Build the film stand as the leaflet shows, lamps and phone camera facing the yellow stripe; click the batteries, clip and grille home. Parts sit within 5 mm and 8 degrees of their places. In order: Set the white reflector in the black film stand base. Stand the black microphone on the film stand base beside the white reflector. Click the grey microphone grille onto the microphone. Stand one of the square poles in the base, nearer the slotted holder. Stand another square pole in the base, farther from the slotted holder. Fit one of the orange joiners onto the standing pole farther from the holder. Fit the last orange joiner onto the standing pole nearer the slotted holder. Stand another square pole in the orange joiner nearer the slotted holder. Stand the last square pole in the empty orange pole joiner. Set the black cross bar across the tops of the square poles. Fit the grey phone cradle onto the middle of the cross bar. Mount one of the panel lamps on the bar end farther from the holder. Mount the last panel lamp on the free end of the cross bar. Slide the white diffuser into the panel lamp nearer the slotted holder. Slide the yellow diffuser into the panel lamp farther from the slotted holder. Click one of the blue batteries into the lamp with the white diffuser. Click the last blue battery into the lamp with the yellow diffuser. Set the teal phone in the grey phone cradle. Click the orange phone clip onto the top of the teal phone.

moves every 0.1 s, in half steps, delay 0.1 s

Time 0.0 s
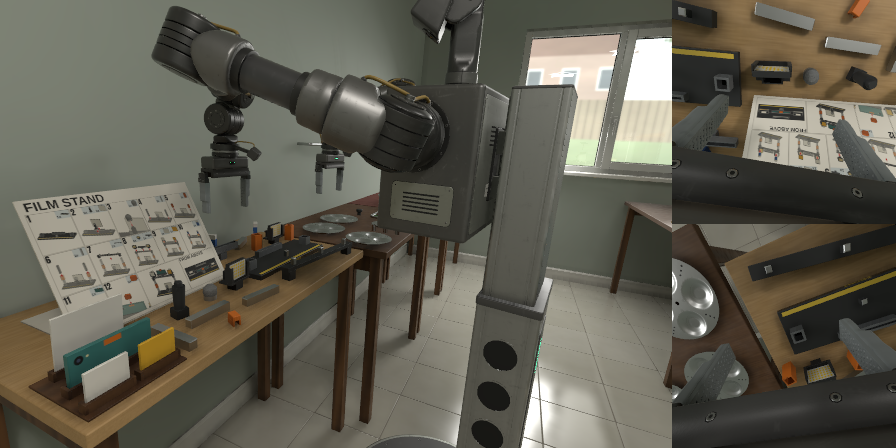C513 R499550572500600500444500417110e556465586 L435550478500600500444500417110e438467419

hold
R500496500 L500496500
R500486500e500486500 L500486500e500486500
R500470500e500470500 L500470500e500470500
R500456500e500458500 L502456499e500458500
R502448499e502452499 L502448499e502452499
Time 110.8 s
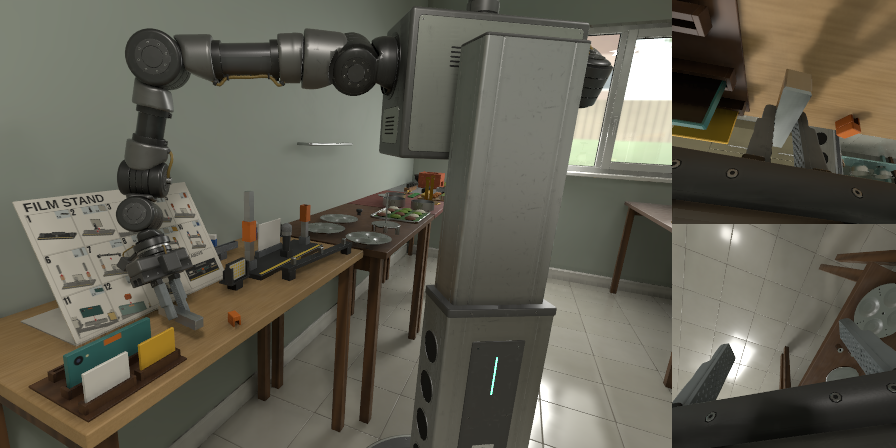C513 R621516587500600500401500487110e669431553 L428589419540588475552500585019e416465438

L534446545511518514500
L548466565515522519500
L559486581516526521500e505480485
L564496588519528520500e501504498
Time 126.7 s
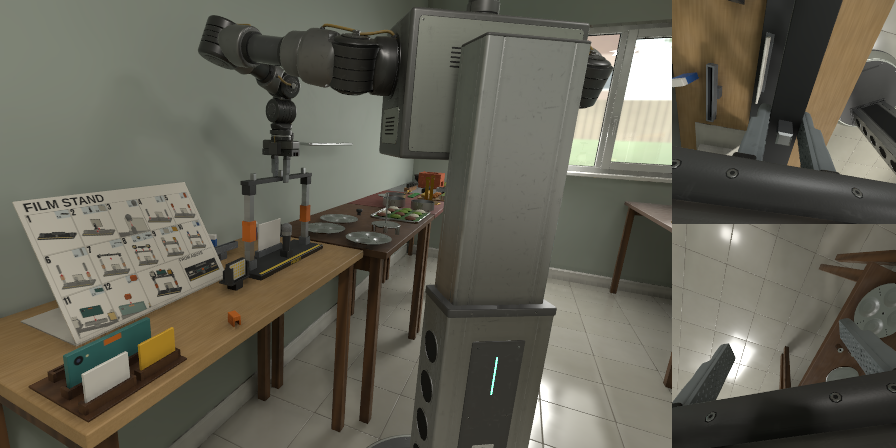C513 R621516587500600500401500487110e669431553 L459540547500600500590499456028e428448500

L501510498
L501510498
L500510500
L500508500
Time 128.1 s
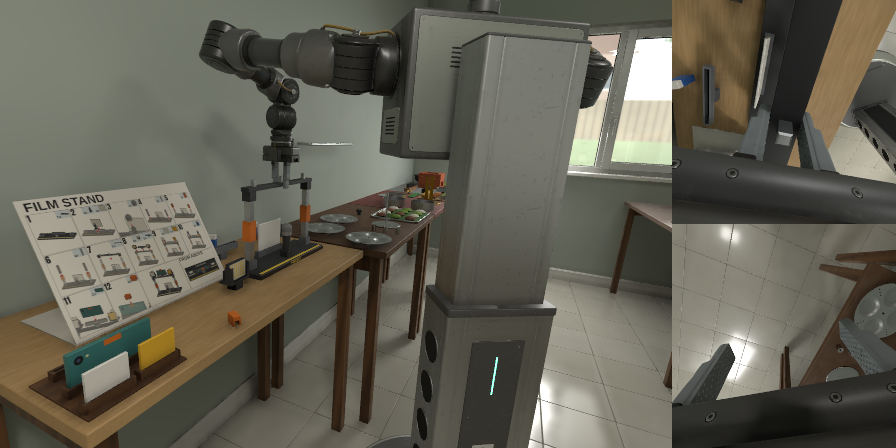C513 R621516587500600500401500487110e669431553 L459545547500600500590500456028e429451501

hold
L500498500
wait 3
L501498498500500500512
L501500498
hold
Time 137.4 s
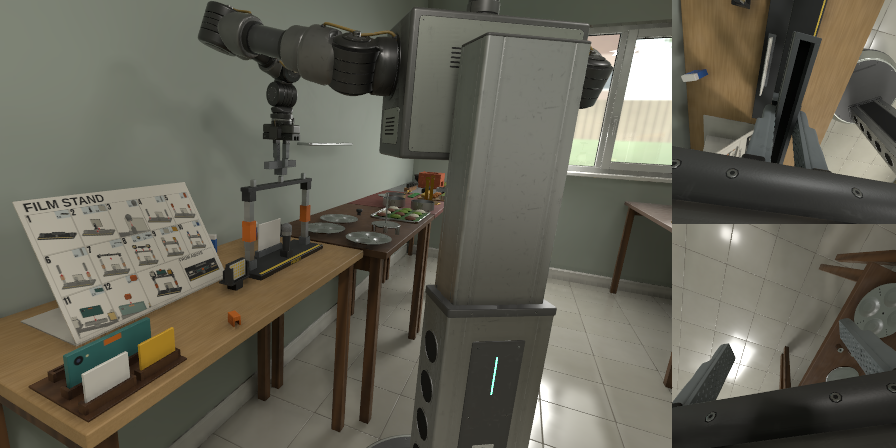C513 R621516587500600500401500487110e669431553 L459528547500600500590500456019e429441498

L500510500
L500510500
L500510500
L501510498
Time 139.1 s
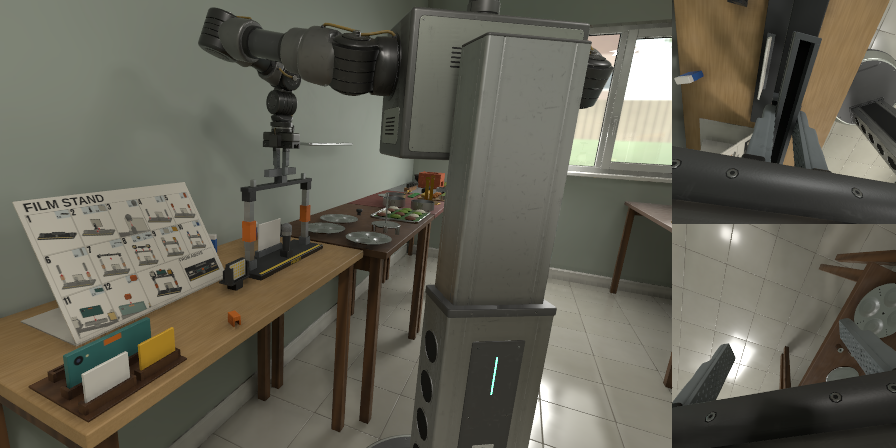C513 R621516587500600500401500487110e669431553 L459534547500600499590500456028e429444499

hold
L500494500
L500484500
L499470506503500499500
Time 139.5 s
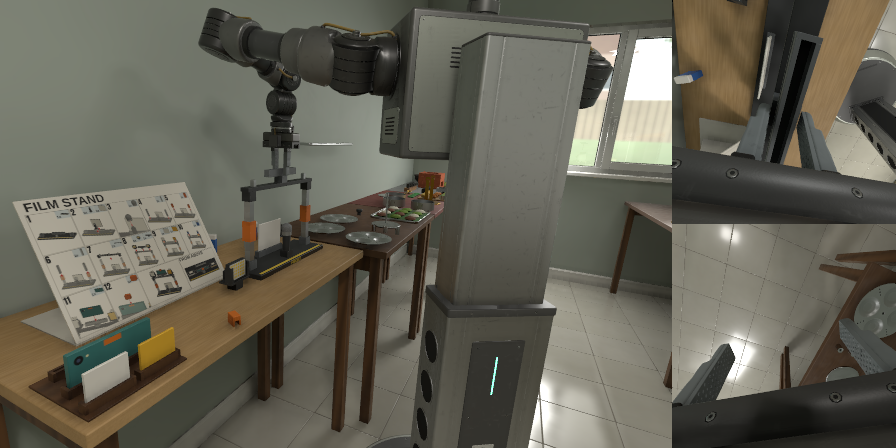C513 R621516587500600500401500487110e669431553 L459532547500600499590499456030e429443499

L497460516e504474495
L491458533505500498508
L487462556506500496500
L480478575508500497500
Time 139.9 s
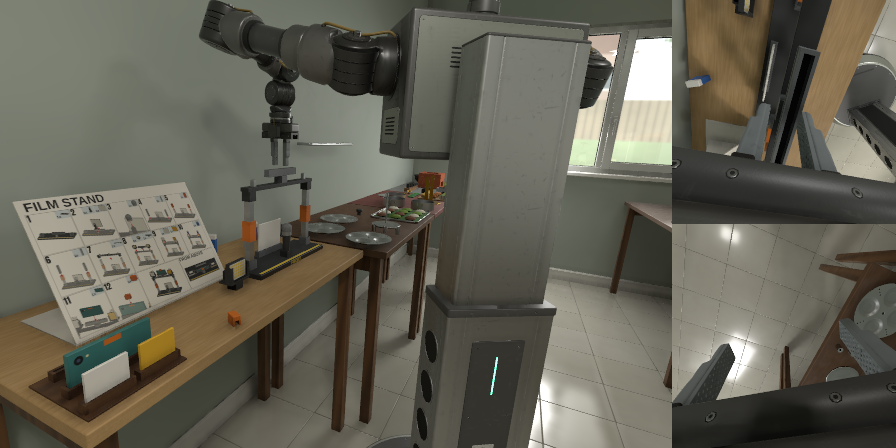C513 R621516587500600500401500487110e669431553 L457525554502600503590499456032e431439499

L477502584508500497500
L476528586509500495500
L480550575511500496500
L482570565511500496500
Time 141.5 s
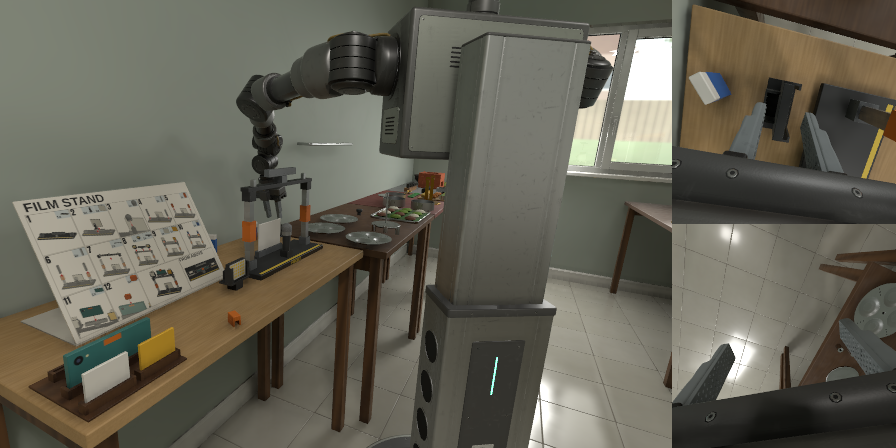C513 R621516587500600500401500487110e669431553 L447582593512596525590500456038e447480523

hold
hold
hold
L500506500
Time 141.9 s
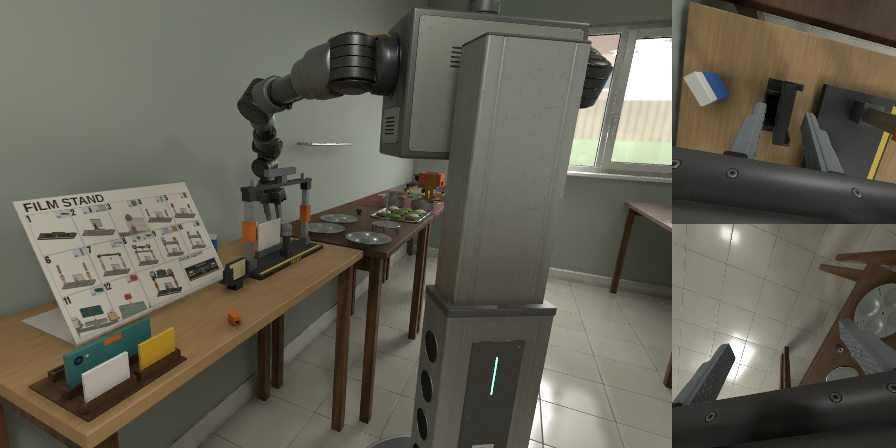C513 R621516587500600500401500487110e669431553 L447583593512596525590500456038e447481523

L501514498
L502526496
L501532498500498500500
L500530500
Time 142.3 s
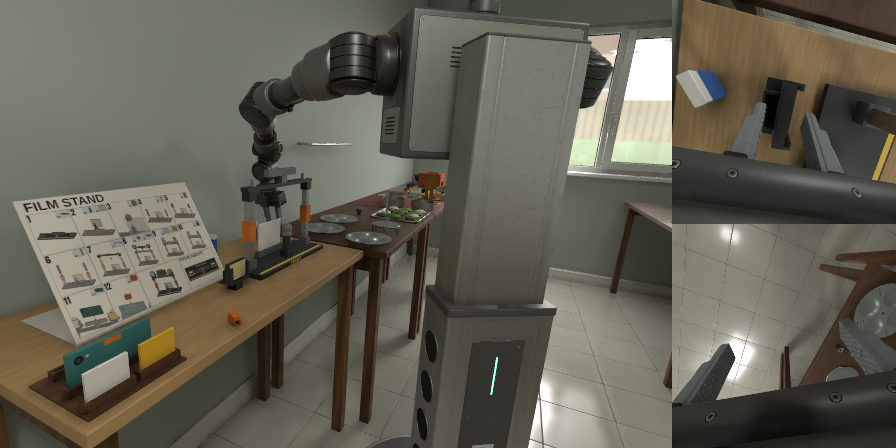C513 R621516587500600500401500487110e669431553 L447588593512596525590500457038e449484524

L500522500
L500510500
hold
hold
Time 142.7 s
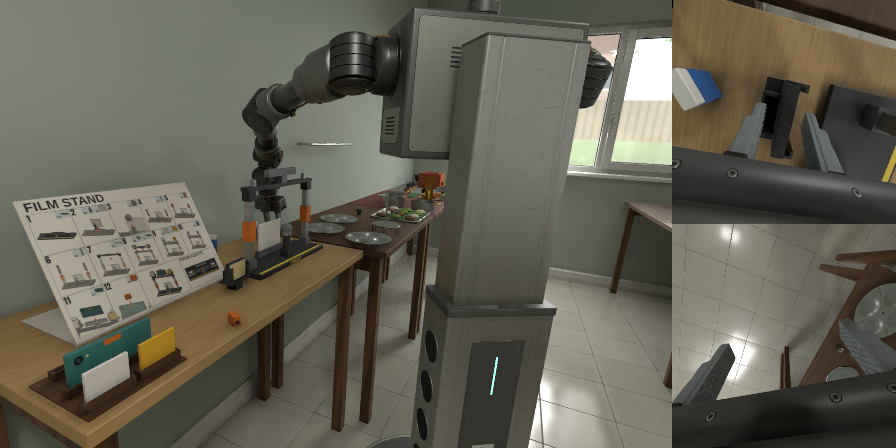C513 R621516587500600500401500487110e669431553 L447591593512596525590500457038e450487524

L500498500500500500462
hold
L500500500
hold
hold
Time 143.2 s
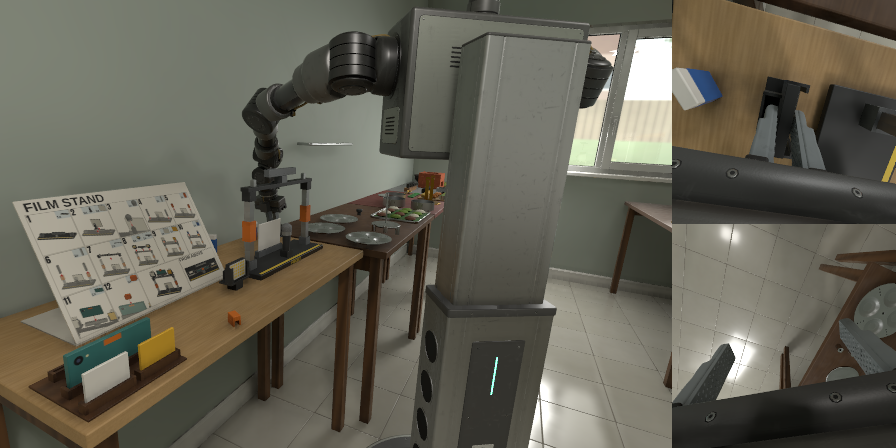C513 R621516587500600500401500487110e669431553 L447590593512596525590500457011e450487524

hold
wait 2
L500490500
L500474500
L500450500
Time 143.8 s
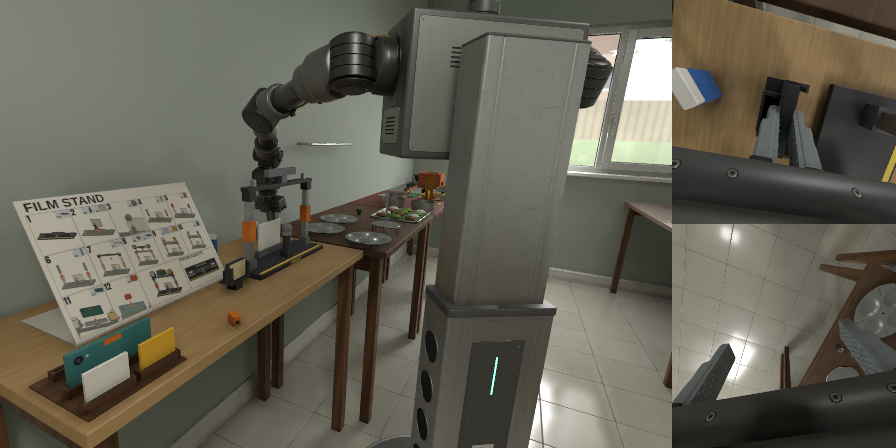C513 R621516587500600500401500487110e669431553 L447589593512596525590500457011e449485524

L501428498
L501408498
L505396498
L514392494
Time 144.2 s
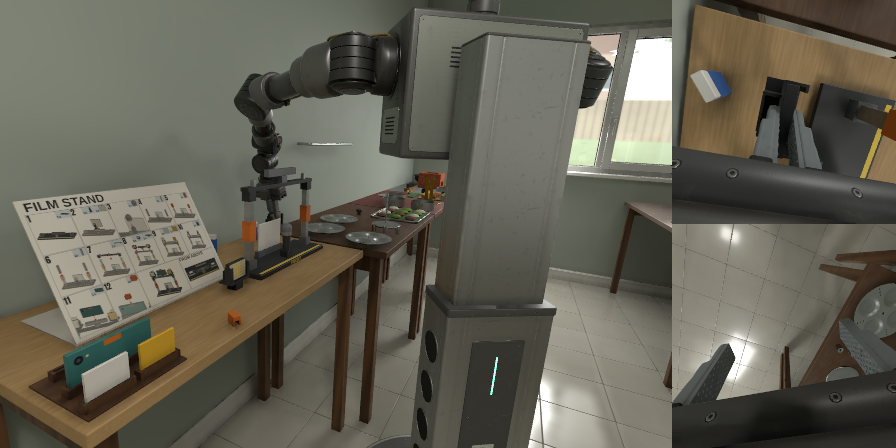C513 R621516587500600500401500487110e669431553 L448571593512596525590500457011e443472521

L521394488
L532396484
L538396481
L543398479
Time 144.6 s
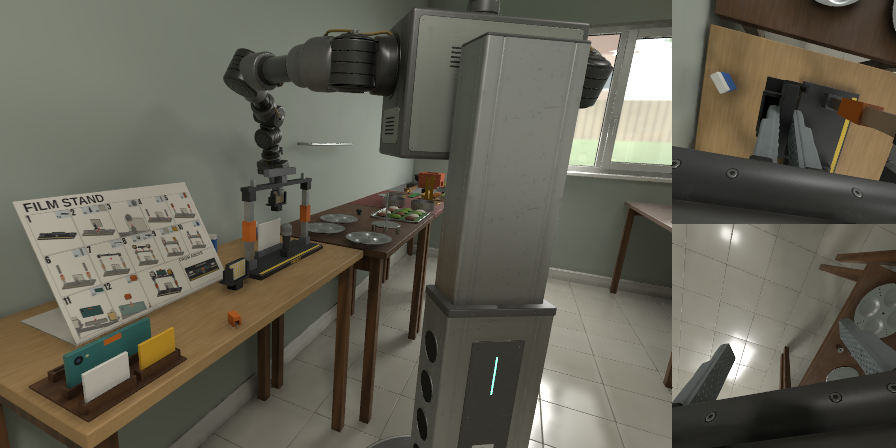C513 R621516587500600500401500487110e669431553 L453550590512596525590500457011e438458515

L546400478
L547400476e496436480
L547400476
L547402476
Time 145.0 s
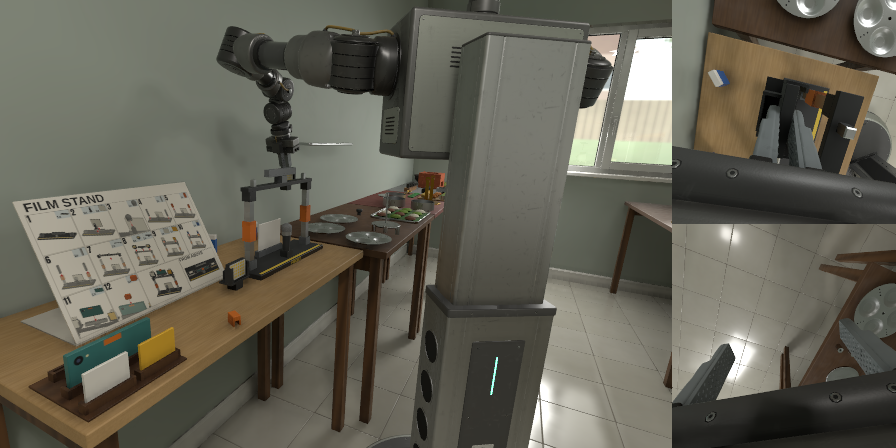C513 R621516587500600500401500487110e669431553 L461531585512596525590500457011e436445510

L550410475500502500500
L554428475
L555452473
L550482475
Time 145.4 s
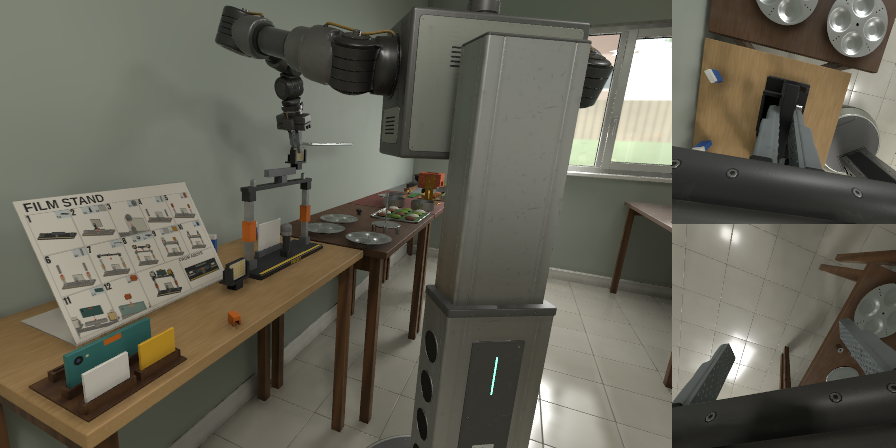C513 R621516587500600500401500487110e669431553 L472515580512596526590501456011e437437508

L541504480
L526516488
L512518494
L504512497
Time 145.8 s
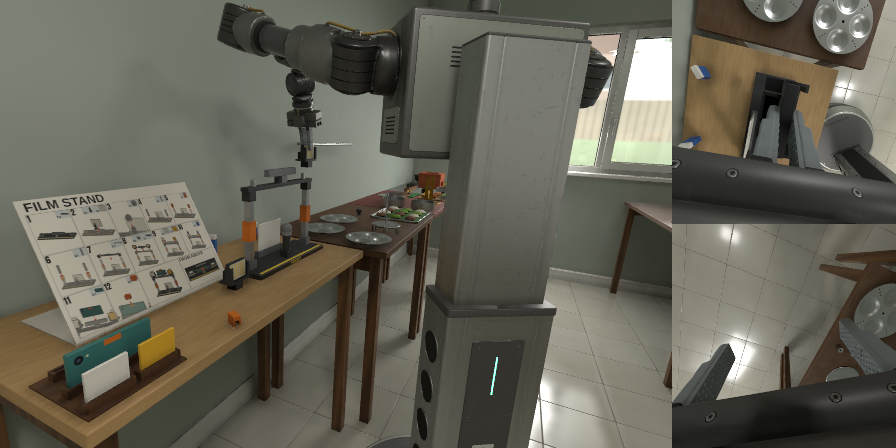C513 R621516587500600500401500487110e669431553 L479516577512596525590500456011e437438509

hold
hold
hold
hold
L493504505
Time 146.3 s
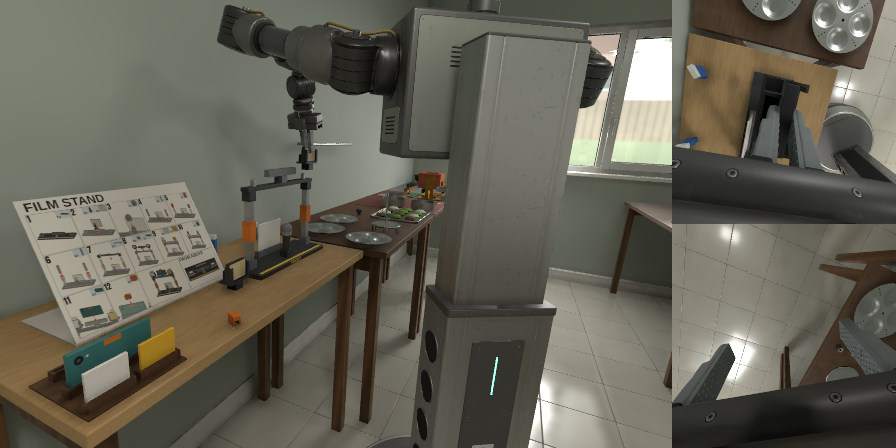C513 R621516587500600500401500487110e669431553 L479517576512596525590500456011e437438509

L485508508
L482510509
L482508509
hold
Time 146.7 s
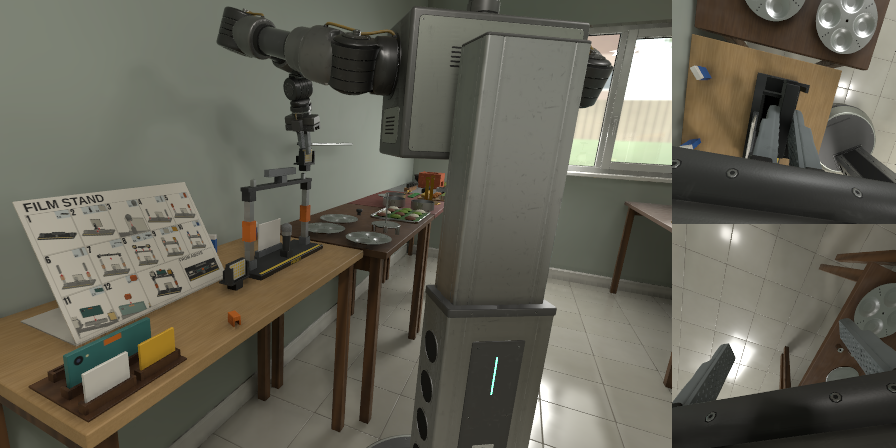C513 R621516587500600500401500487110e669431553 L476518578512596525590500456011e437440509

L497502501
hold
hold
hold
L498500499499498502500
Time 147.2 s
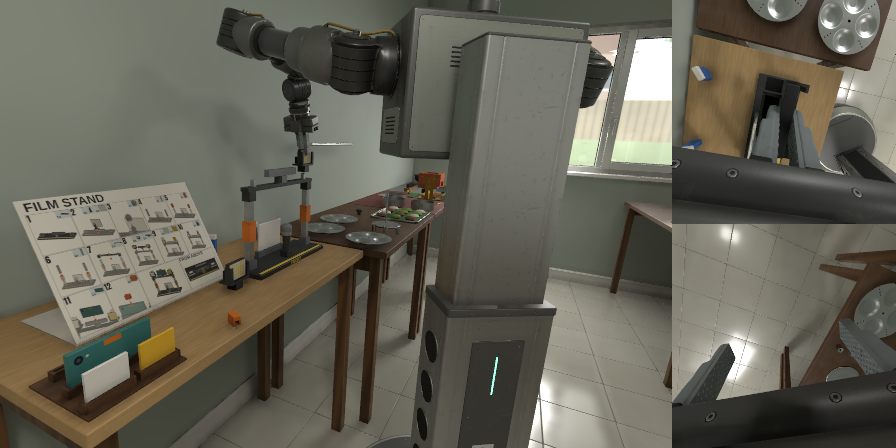C513 R621516587500600500401500487110e669431553 L476519579512596525590500456011e437440509

L499502497
L501504498
L501508498
L500510500
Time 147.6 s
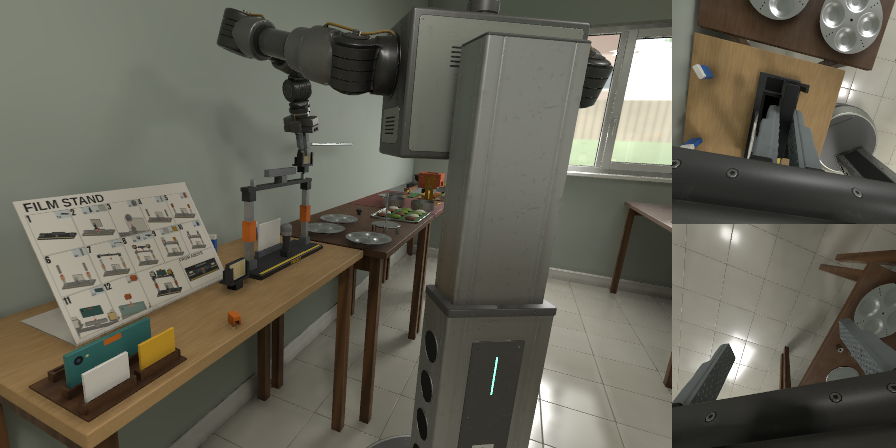C513 R621516587500600500401500487110e669431553 L475520578511596525590501457011e437440510

L500510500
L500510500
L500508500e502498501
L500508500
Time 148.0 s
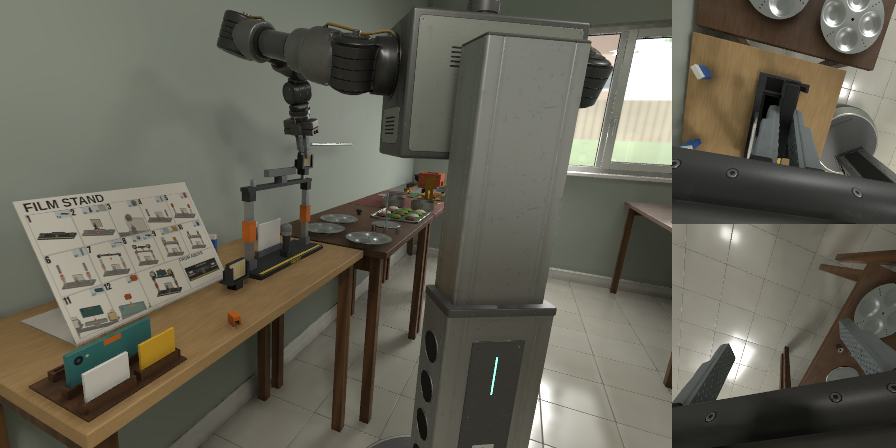C513 R621516587500600500401500487110e669431553 L475522579511596525590501457011e437441510

L501508498
L501510498
L499510497
L498510499
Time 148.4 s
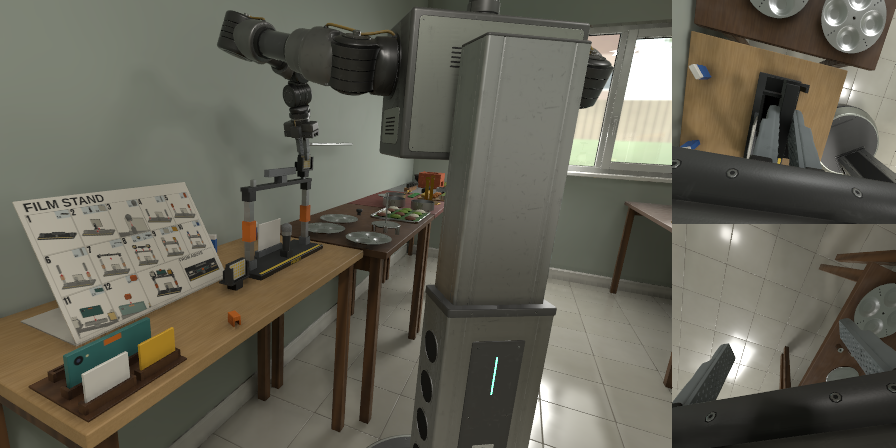C513 R621516587500600500401500487110e669431553 L475524578511596525590501457011e437442510

L500510500
hold
hold
hold
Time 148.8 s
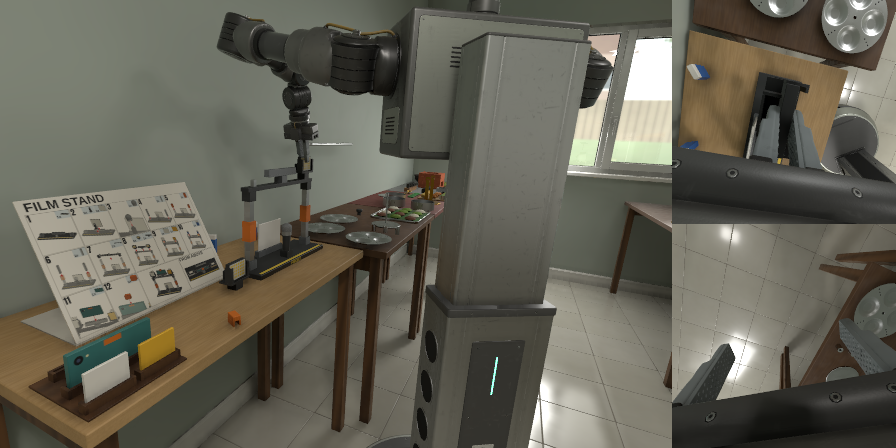C513 R621516587500600500401500487110e669431553 L476525578511596525590501457011e437443510

hold
L500500500
hold
L500500500
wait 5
L500500500500500500513
hold
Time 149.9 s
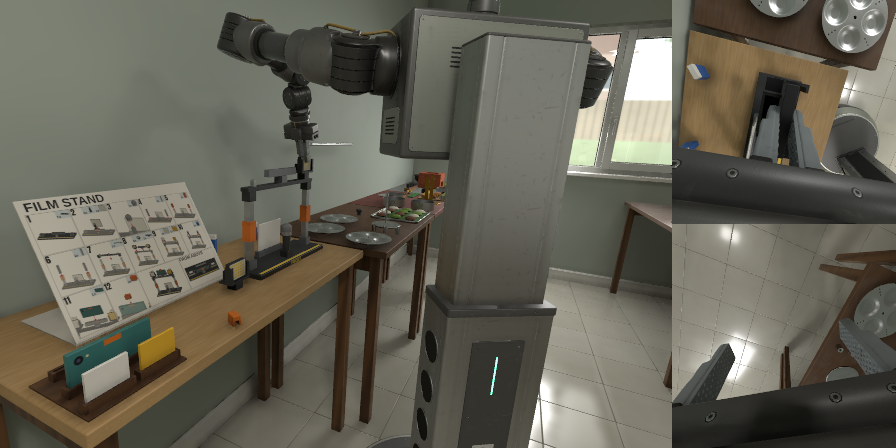C513 R621516587500600500401500487110e669431553 L476525579511596525590501457011e437443510

hold
hold
L500498500
L501490498
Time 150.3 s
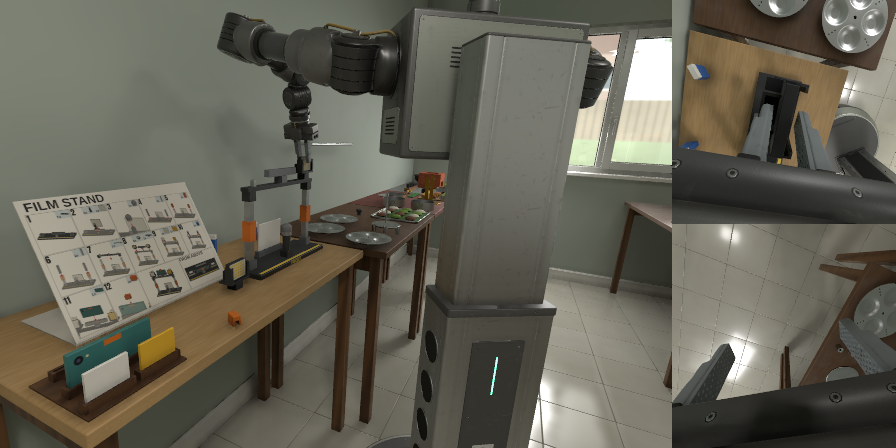C513 R621516587500600500401500487110e669431553 L475525579511596525590501457024e437443510

L499480497
L499470497500498500500
L500464500498498499540
L502466501498496499540
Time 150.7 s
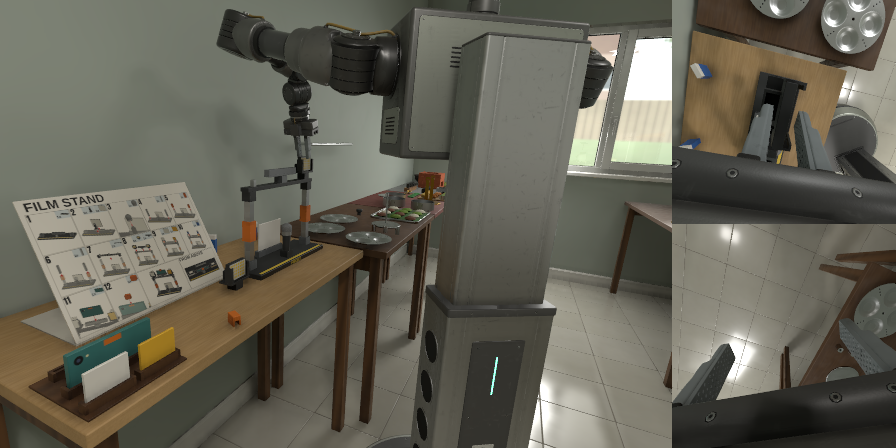C513 R621516587500600500401500487110e669431553 L475519578511596525591500458037e437440509

L500472500499496502540
L500486500499498502540
L500494500500500500540
L500500500500500500529
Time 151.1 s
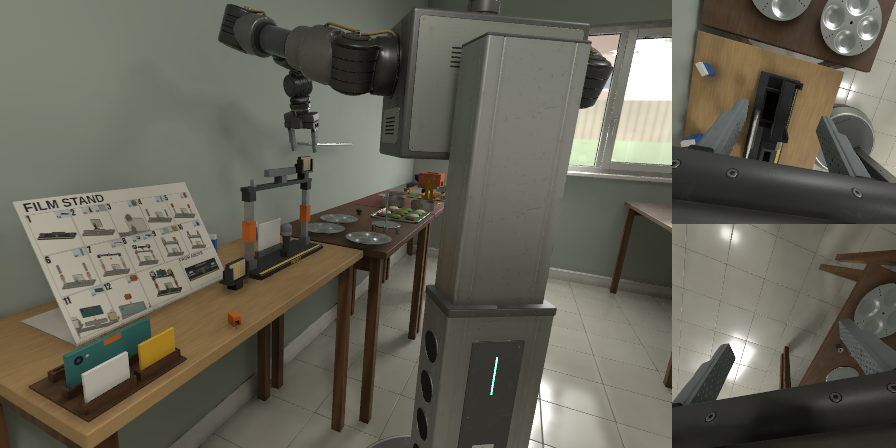C513 R621516587500600500401500487110e669431553 L475516578510596525591501459094e438438509

hold
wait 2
B500500501
B500500509
B500500522
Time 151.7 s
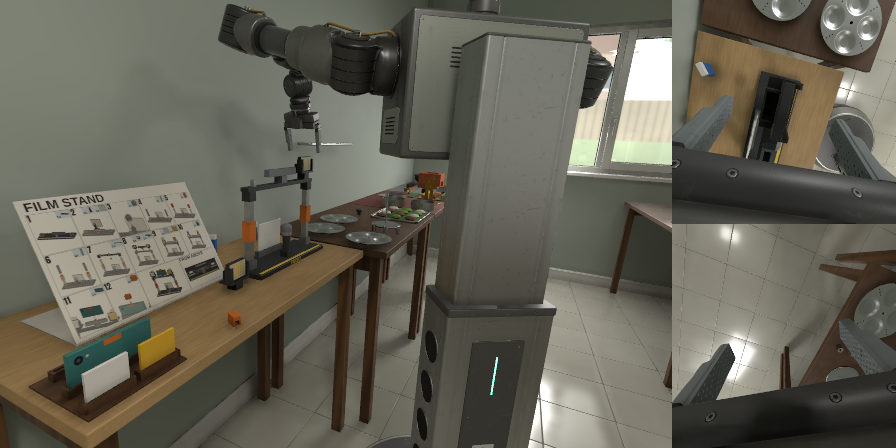C513 R620516587500600500401500487110e669431554 L475516578510596525591501460102e437438509

L496500498 B500500539
R494498499 L493502496 B500500552
R492498498 B500500563
L495500497 B500500571
